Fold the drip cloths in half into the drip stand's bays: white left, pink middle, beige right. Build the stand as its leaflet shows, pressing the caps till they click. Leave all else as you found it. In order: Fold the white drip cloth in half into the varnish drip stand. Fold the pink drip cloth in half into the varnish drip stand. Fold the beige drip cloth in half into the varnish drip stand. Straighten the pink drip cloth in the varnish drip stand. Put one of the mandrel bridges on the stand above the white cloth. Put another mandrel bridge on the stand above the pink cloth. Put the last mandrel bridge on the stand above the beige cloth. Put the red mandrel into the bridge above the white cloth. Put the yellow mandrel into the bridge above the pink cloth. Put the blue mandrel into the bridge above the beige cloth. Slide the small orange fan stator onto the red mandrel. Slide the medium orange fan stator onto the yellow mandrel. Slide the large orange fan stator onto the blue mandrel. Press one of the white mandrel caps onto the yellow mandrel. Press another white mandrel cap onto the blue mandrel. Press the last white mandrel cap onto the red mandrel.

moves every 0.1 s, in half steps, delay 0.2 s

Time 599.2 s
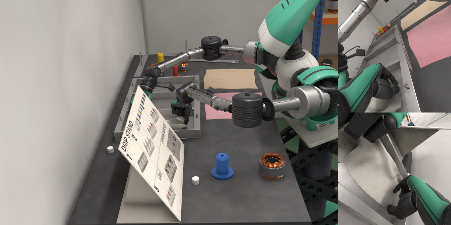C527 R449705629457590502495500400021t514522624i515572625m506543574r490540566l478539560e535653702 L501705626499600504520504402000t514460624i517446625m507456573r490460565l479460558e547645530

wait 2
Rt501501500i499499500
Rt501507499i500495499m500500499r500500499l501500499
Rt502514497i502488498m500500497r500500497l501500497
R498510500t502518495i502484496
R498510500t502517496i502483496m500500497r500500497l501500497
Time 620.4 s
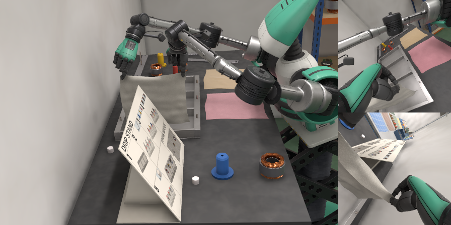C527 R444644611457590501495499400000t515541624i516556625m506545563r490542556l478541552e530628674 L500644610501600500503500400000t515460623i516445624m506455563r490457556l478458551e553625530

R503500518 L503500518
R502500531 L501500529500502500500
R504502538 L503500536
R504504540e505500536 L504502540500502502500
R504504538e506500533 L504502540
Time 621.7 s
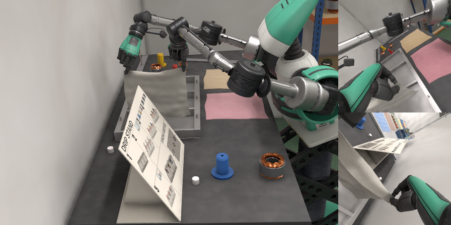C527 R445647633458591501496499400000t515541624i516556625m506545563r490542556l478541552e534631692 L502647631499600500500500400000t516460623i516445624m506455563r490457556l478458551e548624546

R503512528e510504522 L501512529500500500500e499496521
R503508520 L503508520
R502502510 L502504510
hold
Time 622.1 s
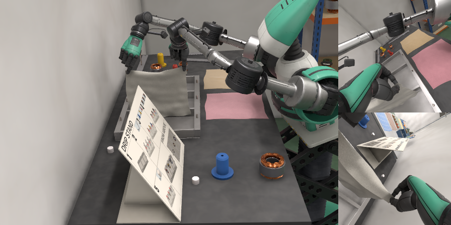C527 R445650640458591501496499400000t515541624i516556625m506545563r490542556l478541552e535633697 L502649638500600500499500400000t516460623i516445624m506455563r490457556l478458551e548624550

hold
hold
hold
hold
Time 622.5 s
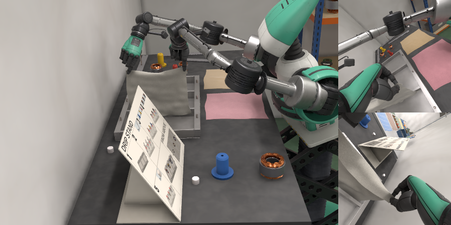C527 R445650640458591501496499400000t515541624i516556625m506545563r490542556l478541552e535633697 L502650638499600500499500400000t516460623i516445624m506455563r490457556l478458551e548624550

R502498500500500502500 L502498500
hold
L502496500
hold
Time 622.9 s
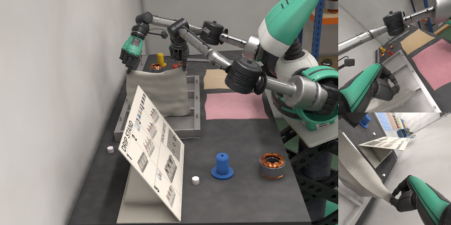C527 R446650640457590501496499400000t515541624i516556625m506545563r490542556l478541552e535633697 L502650638499600500499500400000t516460623i516445624m506455563r490457556l478458551e548624550

hold
hold
hold
hold
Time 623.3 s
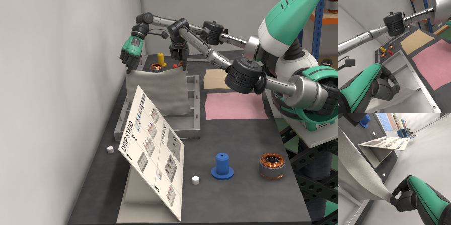C527 R446650640457590501496499400000t515541624i516556625m506545563r490542556l478541552e535633697 L502650638499600500499500400000t516460623i516445624m506455563r490457556l478458551e548624550

hold
hold
hold
hold
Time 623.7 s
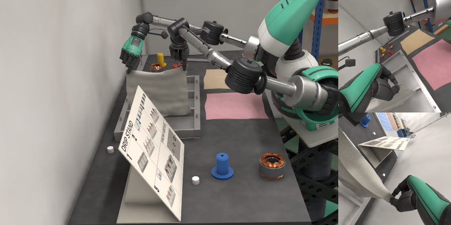C527 R446650640457590501496499400000t515541624i516556625m506545563r490542556l478541552e535633697 L502650638499600500499500400000t516460623i516445624m506455563r490457556l478458551e548624550

R499502496 L501504496
R499506490 L499510490
R499512482502502500500 L498514484498500499500
R498516478 L499516480
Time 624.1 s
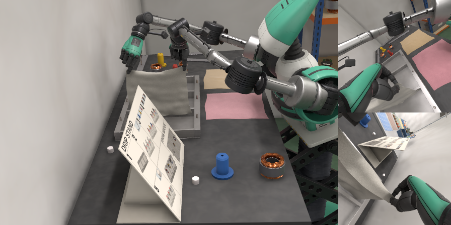C527 R445650640457590501496499400000t515541624i516556625m506545563r490542556l478541552e535633697 L502650638499600500499500400000t515459623i516444624m506455563r490457556l478458551e548625549

R500518477 L498518478
R500518477 L498518476
R498516476 L500518475
R498516476 L500518477
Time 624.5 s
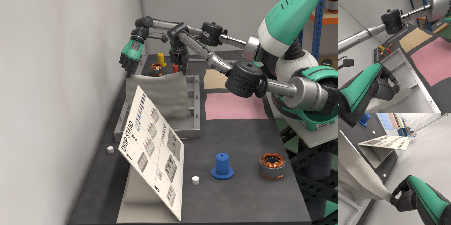C527 R445654636458591502495500400000t515541624i516556625m506545563r490542556l478541552e534634696 L502654634500600499499499400000t515459623i516444624m506455563r490457556l478458551e547626546

R500516475 L500516475
R500518475 L500516475
R500518477 L500516475e504506476
R498516478 L498518476e505504478
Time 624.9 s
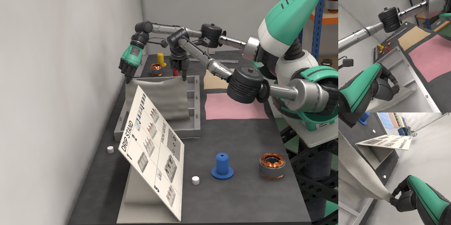C527 R445658630458591502495500400000t515541624i516556625m506545563r490542556l478541552e533636693 L502658628500600499499499400000t515459623i516444624m506455563r490457556l478458551e548629539

R498516478 L498518478
R498518478 L498516478
R500520477e498498492 L500518477
R500518477e498500492 L500518477
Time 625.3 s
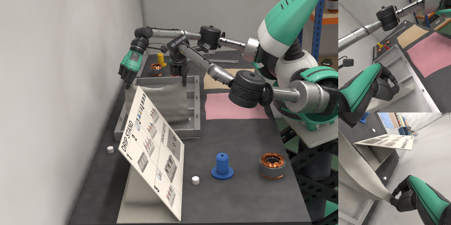C527 R444662625458591502495500400000t515541624i516556625m506545563r490542556l478541552e532637691 L501662623500600499499499400000t515459623i516444624m506455563r490457556l478458551e549631535

R500516477e496506491 L500518477
R498520478e495508489 L498520478
R498520478 L498520478
R498518478 L498518478
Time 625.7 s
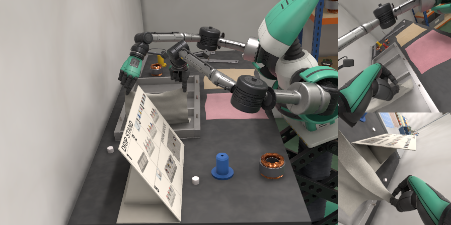C527 R444666620458591502495500400000t515541624i516556625m506545563r490542556l478541552e531638689 L501666618500600499499499400000t515459623i516444624m506455563r490457556l478458551e550633530

R499520480 L499520480
R499520480 L499520480
R499520480 L499520480
R498520478 L501520479
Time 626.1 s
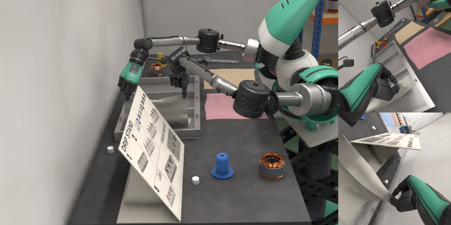C527 R444670616458591502495500400000t515541624i516556625m506545563r490542556l478541552e530639687 L501670614500600499499499400000t515459623i516444624m506455563r490457556l478458551e550635527

R499520480 L501520479
R501520479 L499520480
R501520479 L499520480
R499522482 L499522480
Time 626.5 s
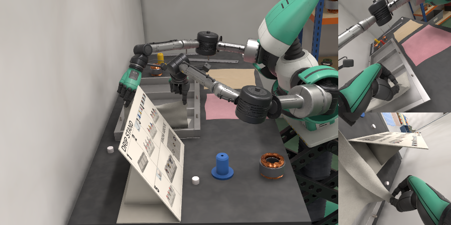C527 R444675612458591502495500400000t515541624i516556625m506545563r490542556l478541552e529641685 L501675610500600499499499400000t515459623i516444624m506455563r490457556l478458551e552638524

R499522482 L499522480
R499522482 L499522482
R500516485 L500516485e507500488
R499512490 L499512490e506502490
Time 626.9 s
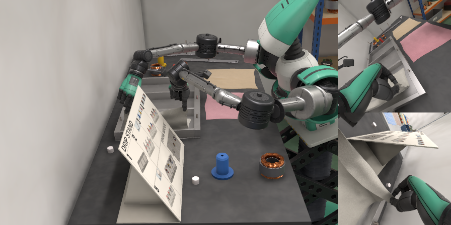C527 R443680607458591502495500400000t515541624i516556625m506545563r490542556l478541552e528644681 L500680605500600499499499400000t515459623i516444624m506455563r490457556l478458551e553641520

L501506496e503502495
hold
hold
L500498500
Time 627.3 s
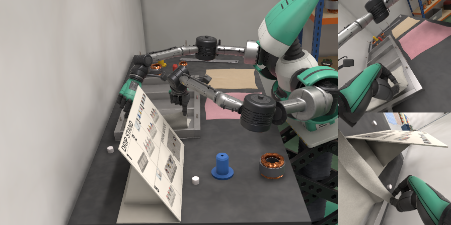C527 R443682605457590502495500400000t515541624i516556625m506545563r490542556l478541552e527644680 L500682603500600499499499400000t515459623i516444624m506455563r490457556l478458551e554641518

hold
hold
hold
hold
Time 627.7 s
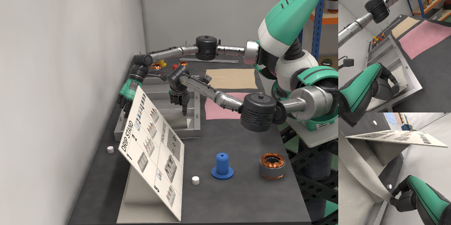C527 R443682605457590502495500400000t515541624i516556625m506545563r490542556l478541552e527644680 L500682603500600499499499400000t515459623i516444624m506455563r490457556l478458551e554641519

hold
hold
hold
hold
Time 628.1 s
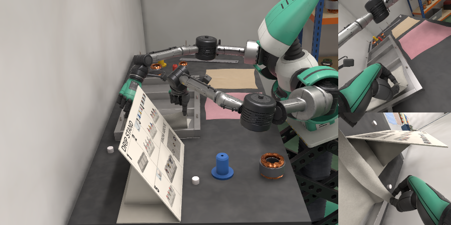C527 R443682605457590502495500400000t515541624i516556625m506545563r490542556l478541552e527644680 L500682603500600499499499400000t515459623i516444624m506455563r490457556l478458551e554641519

hold
hold
hold
hold
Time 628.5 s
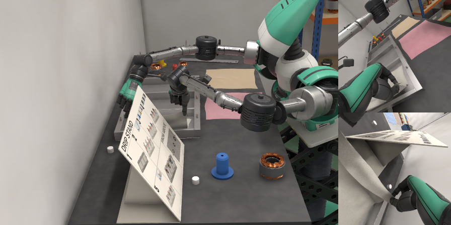C527 R443682605457590502495500400000t515541624i516556625m506545563r490542556l478541552e527644680 L500682603500600499499499400000t515459623i516444624m506455563r490457556l478458551e554641519

hold
hold
hold
hold
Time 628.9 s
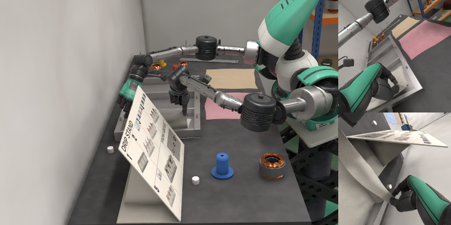C527 R443682605457590502495500400000t515541624i516556625m506545563r490542556l478541552e527644680 L500682603500600499499499400000t515459623i516444624m506455563r490457556l478458551e554641519

hold
hold
hold
hold
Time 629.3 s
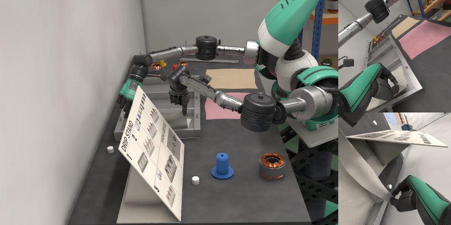C527 R443682605457590502495500400000t515541624i516556625m506545563r490542556l478541552e527644680 L500682603500600499499499400000t515459623i516444624m506455563r490457556l478458551e554641519

hold
hold
hold
hold
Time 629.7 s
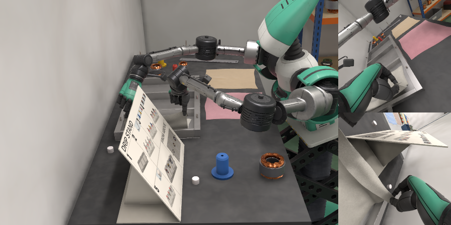C527 R443682605457590502495500400000t515541624i516556625m506545563r490542556l478541552e527644680 L500682603500600499499499400000t515459623i516444624m506455563r490457556l478458551e554641519

hold
hold
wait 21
R501500506 L503500505
R503502512e503494512 L505502511
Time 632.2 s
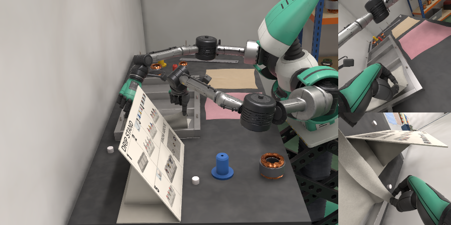C527 R443682605457590502495500400000t515541624i516556625m506545563r490542556l478541552e527644680 L500682603500600499499499400000t514459622i516445624m506455563r490457556l478458551e554641519

R504504517 L505504519
R504504524 L506506525
R505506526 L506508525502498500500
R505508526 L505508526
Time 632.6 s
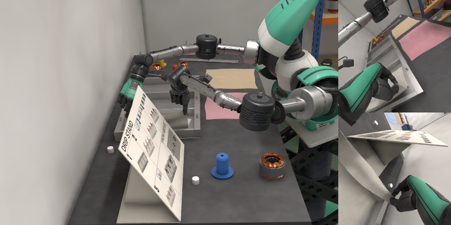C527 R444683609457590502495500400000t515541624i516556625m506545563r490542556l478541552e528644684 L501683607500600499499499400000t514459622i516445624m506455563r490457556l478458551e553641520

R504508524 L505510526
R502510524 L502512524
R502512524 L502512524
R502514524 L502514524
